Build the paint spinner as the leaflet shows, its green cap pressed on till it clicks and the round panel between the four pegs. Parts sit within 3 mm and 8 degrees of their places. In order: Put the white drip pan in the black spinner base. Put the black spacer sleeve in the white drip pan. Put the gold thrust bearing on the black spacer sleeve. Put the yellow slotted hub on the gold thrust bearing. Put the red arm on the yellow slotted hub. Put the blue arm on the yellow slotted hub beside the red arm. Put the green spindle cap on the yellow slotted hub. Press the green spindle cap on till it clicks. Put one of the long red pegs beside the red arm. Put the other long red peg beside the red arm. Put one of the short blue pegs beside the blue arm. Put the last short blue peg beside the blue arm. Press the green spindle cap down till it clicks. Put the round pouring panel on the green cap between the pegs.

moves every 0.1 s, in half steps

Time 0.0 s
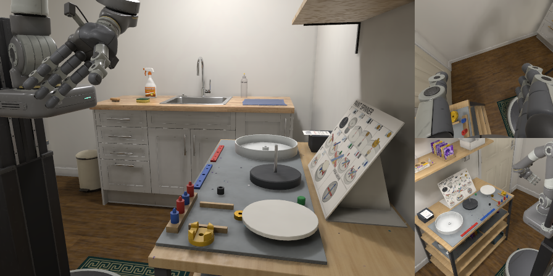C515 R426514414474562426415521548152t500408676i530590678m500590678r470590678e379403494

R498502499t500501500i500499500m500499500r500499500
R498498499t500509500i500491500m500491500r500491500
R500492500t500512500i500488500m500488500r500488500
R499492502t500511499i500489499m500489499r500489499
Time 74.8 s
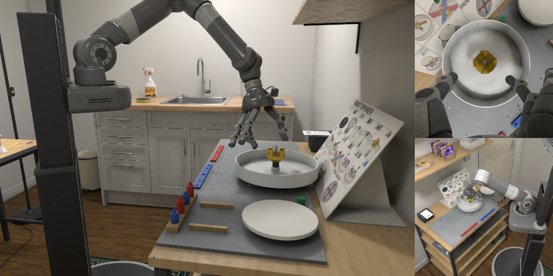C515 R550570504524592469413506451106t500430676i530624657m500559678r470625657e469444571

R477516542505510503500t500508500m500488500
R477516542506510501500t500509500m500488496
R477516542506512501500t500509499m500488490
R477514542507512504500t500510500m500487484
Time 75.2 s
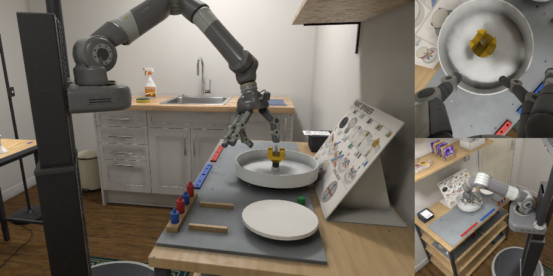C515 R545574514519594472408507461077t500440676i530624657m500541671r470625657e467446577

R477514542507510504500t500510499m500488486
R478516540506510501500t500510500m500489492
R477516542506510501500t500511493m500496497
R477514542505510503500t500512488m500496499
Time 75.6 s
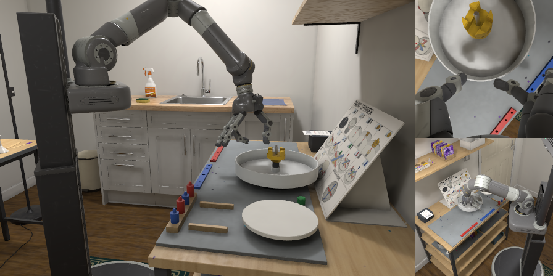C515 R541577523515596475405507468053t500453673i530624657m500530660r470625657e464447582

R476514544505512503500t500512485m500497500
R477516542505512503500t500512487m500497500
R475516541507510504500t500510492
R476516539508510502500t500507497
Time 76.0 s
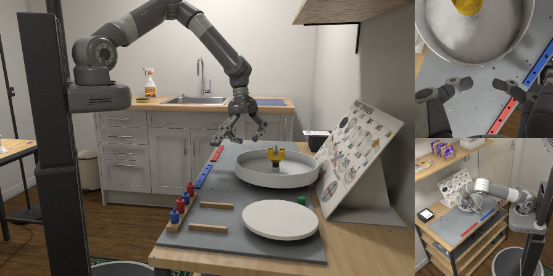C515 R536580533511597478403506477036t500468657i530624657m500527660r470625657e461449587

R477516542506510501500t500496504m500498499
R477514542506510501500t500495504i500497503m500495498r500496503e499506506
R478514543505512503500t500501500i500501500m500500501r500500501e500506504
R478514540505512503500t500506497i500500499m500499500e501510507
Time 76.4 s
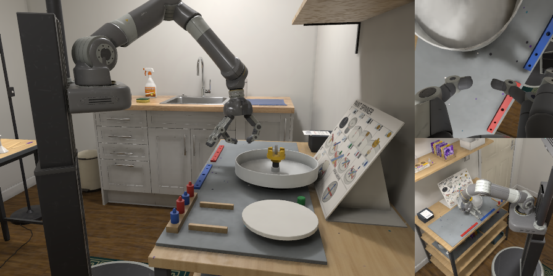C515 R532583541509598481401506485035t500465660i530624658m500524659r470623658e459450589

R477516542508510502500t500508496i500498501m500497499r500497503e500510509
R476516544508510502500t500502499i500501499m500502500r500501500e500510509
R475516541505510503500t500501500i500503497e500510509
R475516541505510503500i500503497
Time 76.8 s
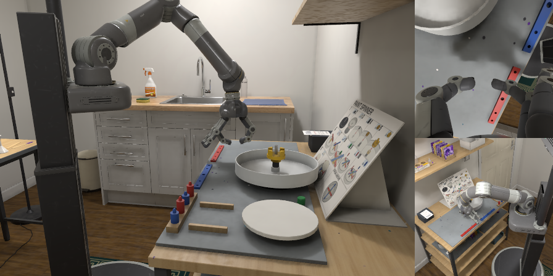C515 R526587551505599486400504494032t500471658i530620661m500526660r470624657e456451593

R477516542506510501500i500505496
R478516540506512501500
R478514540507512504500i500505496
R477514542507510504500i500504496
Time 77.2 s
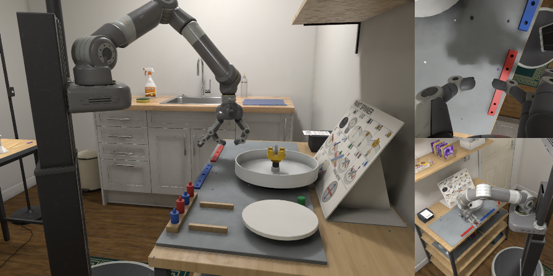C515 R522590560502600491400502503032t500471658i530623659m500527660r470624658e454452596

R477516542506510501500i500502498
R475516541506510501500
R475516541506510501500
R478516540506512501500
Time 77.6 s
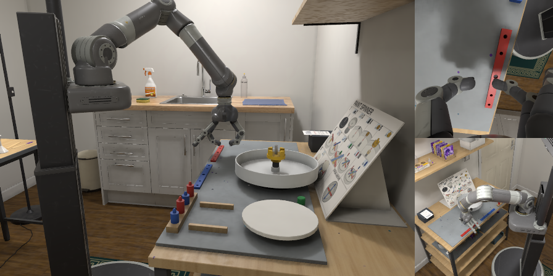C515 R517593569500600495401501512032t500471658i530624657m500527660r470624658e451453598

R478516540507510504500
R480514537505508503500
R483510531504508500500
R484508525504506500500
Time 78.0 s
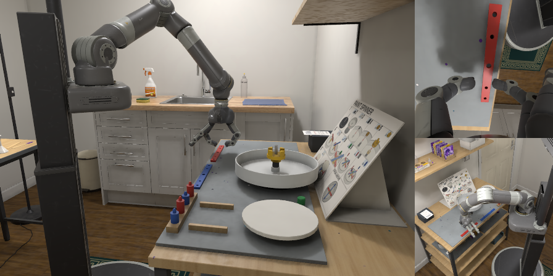C515 R513596577499600499402499518032t500471658i530624657m500527660r470624658e449454601

R488508518503506502500
R490506513
R495504509
R495502504
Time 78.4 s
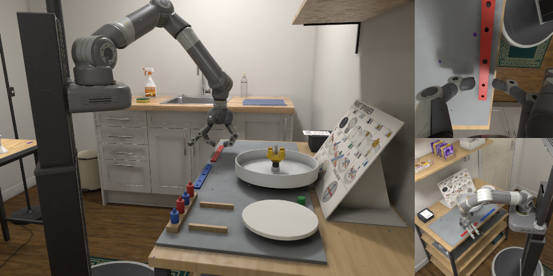C515 R512597579498600500402498521032t500471658i530624657m500527660r470624658e448455601

hold
hold
hold
R498508503501502498500
R497514505
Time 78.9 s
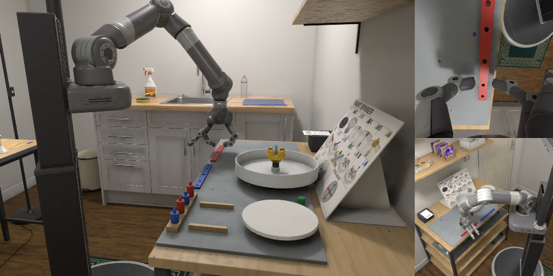C515 R512598580498600500402498521032t500471658i530624657m500527660r470624658e449455601

R496522503
R496524503502500501500
R497522501
R497514501
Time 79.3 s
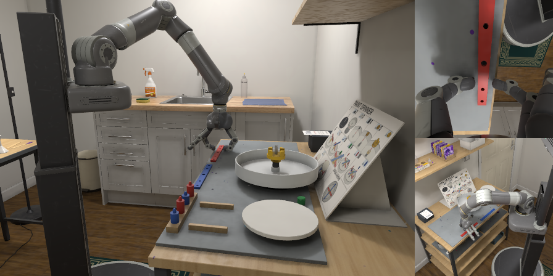C515 R512602580498600501402497521032t500471658i530624657m500527660r470624658e451458602

R497506501
Rt500500501
hold
Rt500504501m500496500
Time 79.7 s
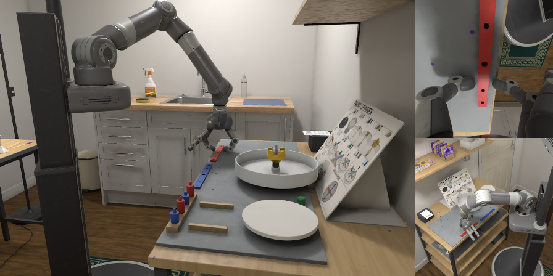C515 R512603580498600501402498521032t500471657i530624657m500526660r470624658e451458602

hold
Rt500504501m500495501
Rt500504500m500495500
Rm500495500
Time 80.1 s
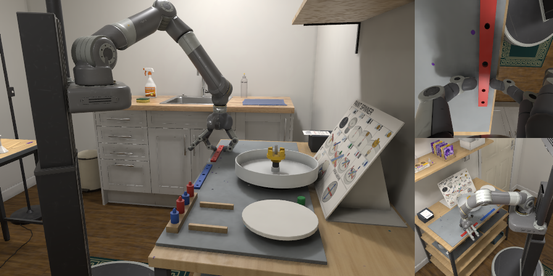C515 R512603580498600501402498521023t500475658i530624657m500521660r470624658e451458602

Rt500503500m500495500
Rt500503500m500495500
Rt500504500m500495500
Rt500502499m500495498
Rt500508496i500494505m500486492r500497502
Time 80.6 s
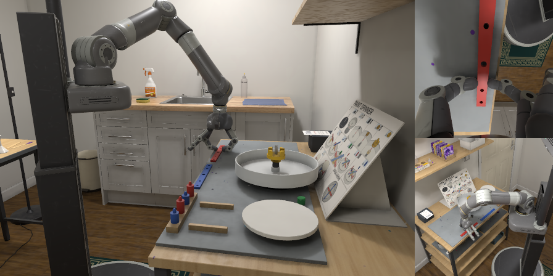C515 R512602580498600501402498521017t500476658i530624657m500517661r470624658e451458602

Rt500514492i500493506m500478485r500494505
Rt500515492i500492506m500476484r500491507
Rt500516492i500492506m500476485r500493505
Ri500492506m500475485r500495503
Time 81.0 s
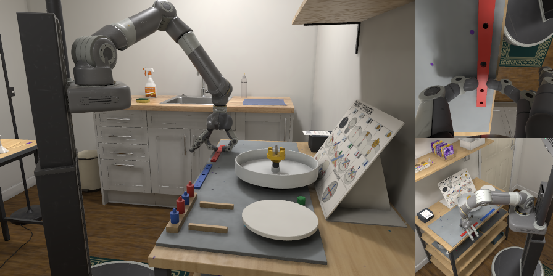C515 R512603580498600501402498521015t500477657i530617663m500515659r470612667e451458602

Rt500517492i500492505r500499501
Ri500492505r500501499
Ri500492505
Ri500492505m500474484
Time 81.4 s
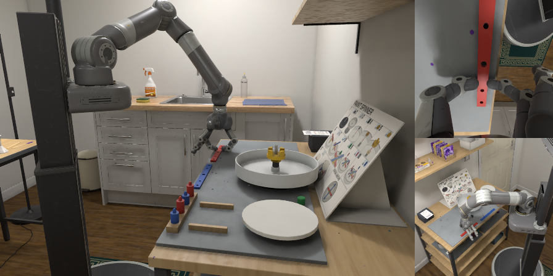C515 R512603580498600501402498521014t500478657i530606671m500516660r470604672e451458601

R497496501i500492505
R497490501
R499484502
R496482503
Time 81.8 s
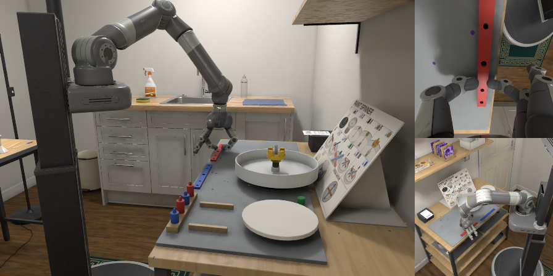C515 R512600580498600501402498521014t500478658i530598675m500516660r470603674e450457601

R496490503
R497498501
hold
hold
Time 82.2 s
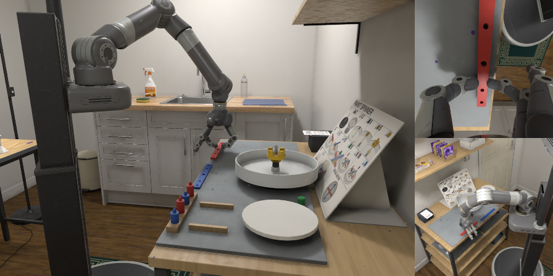C515 R512599580498600501402498521014t500478658i530598676m500516660r470603674e449456601

R497492501
R498484499
R502472492
R511462481
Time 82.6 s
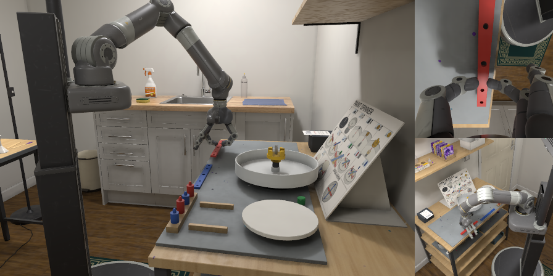C515 R512595579498600501402498521014t500478658i530598676m500516660r470603674e449453600

R527464460
R540470440
R548472426
R551472421
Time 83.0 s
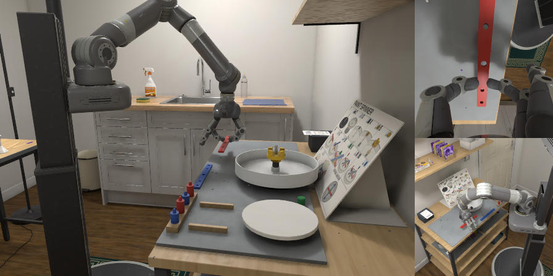C515 R520588567498600501402497521014t500478658i530598676m500516660r470603674e454450594

R551470421498500499500
R551470421
R552472423
R554472420
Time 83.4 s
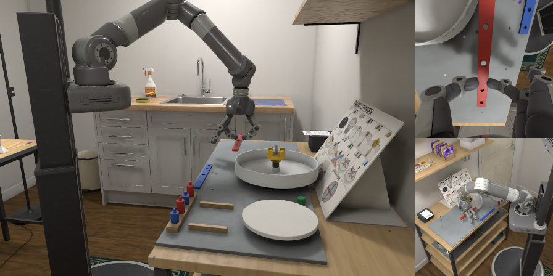C515 R533581549498600501402498521014t500478658i530598676m500516660r470603674e464449584

R552470419
R551470421
R551470421
R551472421
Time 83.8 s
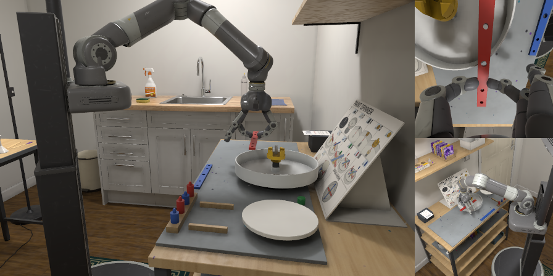C515 R545574531498600501402497521014t500478658i530598676m500516660r470603674e473451573

R552472419
R551470421
R548472426
R544476433
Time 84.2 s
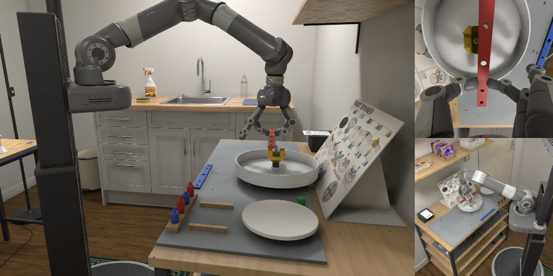C515 R557568513497600501402497521014t500478658i530598676m500516660r470603674e482454561

R535486446
R524496461
R512506479
R504510493
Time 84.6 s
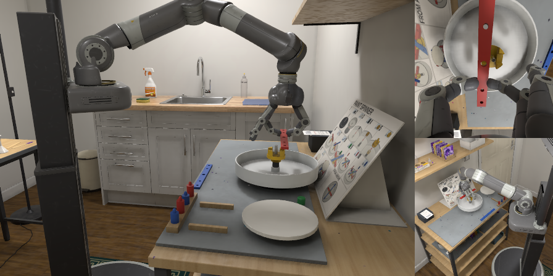C515 R563567503497600501402497521014t500478658i530598676m500516660r470603674e486458553

R497510501
hold
hold
hold
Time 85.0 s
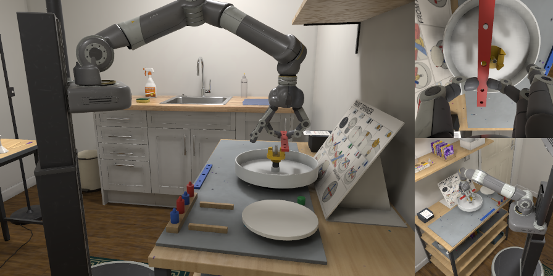C515 R563568503498600501402498521014t500478658i530598676m500516660r470603674e487458553

R490500501498500499500
R481502505497500501500
R473506508
R470508509497500501500
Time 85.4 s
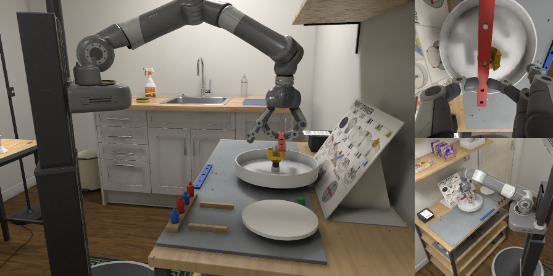C515 R560569504498600500402498521014t500478658i530598676m500516660r470603674e485457555

R478508506
R488508505
R494506503
hold
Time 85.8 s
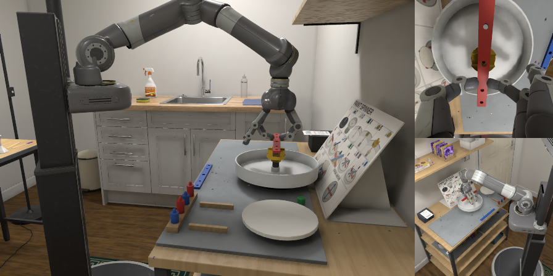C515 R557570504497600499402498521014t500478658i530598676m500516660r470603674e484457557

R497506501
R496512503
R496514503
R497512501
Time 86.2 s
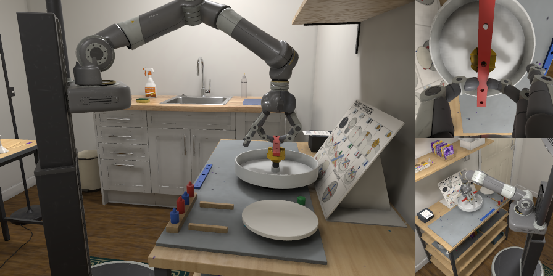C515 R557573504497600499402497521014t500478658i530598676m500516660r470602674e485458557

hold
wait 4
R496500503
hold
hold
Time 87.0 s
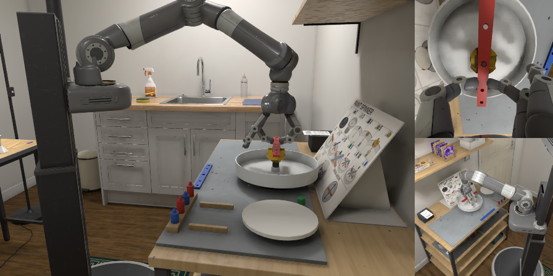C515 R557573504497600499402498521014t500478658i530598676m500516660r470602674e485458557

hold
R496508500
R496516500
R496520503
R497520501
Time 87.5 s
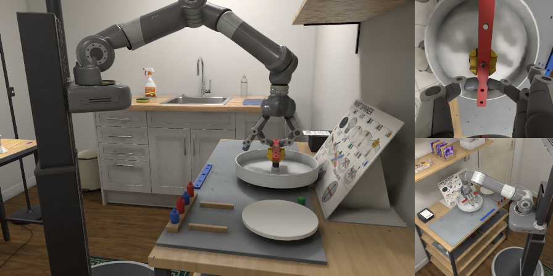C515 R557576504497600499402497521014t500478658i530598676m500516660r470602674e486460557

R497516501
R497512501
R497508501
hold
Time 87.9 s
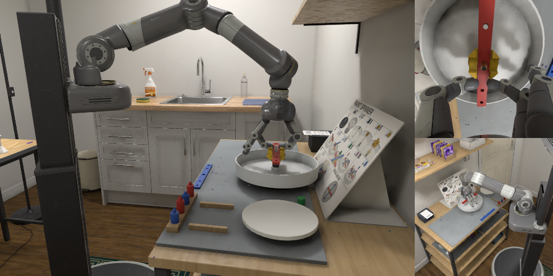C515 R557579504497600499402497521014t500478658i530598676m500516660r470602674e487461556

R496500503
hold
Rt500512493m500480488r500504497
Rt500504498m500492497r500502499
Rt500499500m500501500r500501500
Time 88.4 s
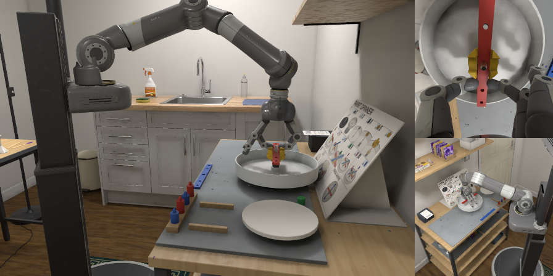C515 R557579504497600499402498521014t500478658i530598676m500516660r470601674e487461557

Rt500498500m500502500
Rt500496500m500504500
Rt500495500m500504500r500499500
Rt500492500i500513492m500509500r500511493
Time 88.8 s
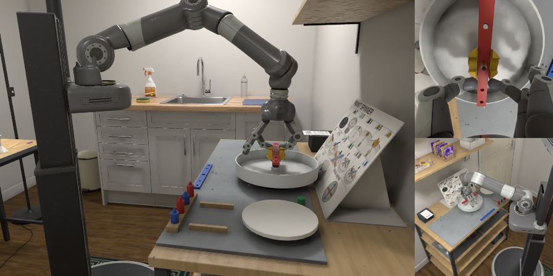C515 R557579504497600499402498521021t500475658i530598676m500519661r470602674e487461557

Rt500495500i500519487r500517488
Rt500498500i500519487r500517488
Ri500515489r500510492
Ri500509493r500509493
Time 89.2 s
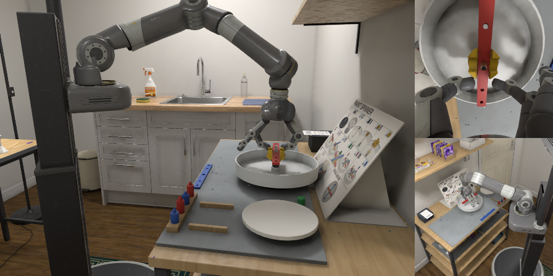C515 R557579504497600499402498521032t500470657i530617663m500526661r470617664e487461557

Ri500505495r500505496
R497498501t500502500i500503497m500499499r500504496
R497488501t500503500i500501500m500495498r500501499
R493474501i500502499m500498500r500502498
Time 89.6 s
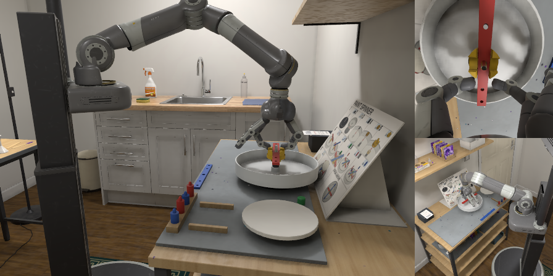C515 R557578504497600499402498521030t500472657i530624657m500525660r470623658e486461557

R471462502i500499501m500496499r500499500
R448460503i500500499m500501501r500501499
R424480501i500500499
R406506500i500501499
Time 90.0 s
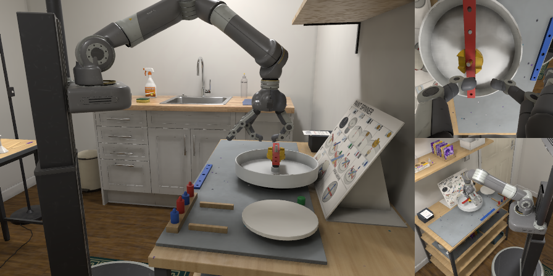C515 R547571504498600499402498521027t500473657i530624657m500524660r470624657e480451560

R399520501500498500500m500501500
R399522501502498501500
R399522501e483470490
R399522501
